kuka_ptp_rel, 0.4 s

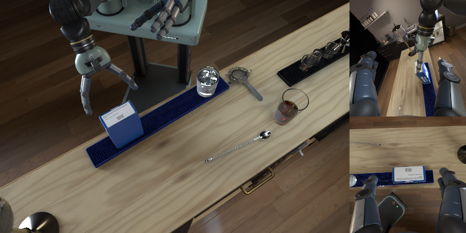R joints -20 119 261 13 -89 67, 702 131 253, 38 38 -84, 72 -69 1, 126, tips 0 -75 146, 12 74 147, -12 74 147. L joints 27 133 72 57 -79 18, 569 214 403, 83 -50 -27, -56 -64 -53, 126, tips 0 75 146, 12 -74 147, -12 -74 147. Torso joints 671. Camera 1044 407 871, -46 -12 -88, -23 97 -1

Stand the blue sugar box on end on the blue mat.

R: PTP_REL {A1 0.23, A2 1.05, A3 -1.1, A4 0.28, A5 -0.54, A6 0.03}
